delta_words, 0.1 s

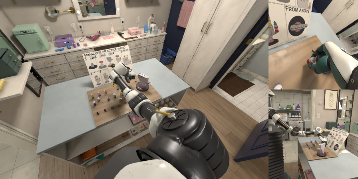R -38 604 675, 0 100 0, 60 0 80, 5, tips 15 32 124, 17 61 125, 7 44 66, -10 40 58, -21 40 53. Base. Head -48 46. Camera 677, 1 73 68, 100 -1 0

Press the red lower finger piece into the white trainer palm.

R right 4 up 53 near 1 cw 2 close 5t505529488i503472487m500500497r500501498l500501498 B500500500 E501500
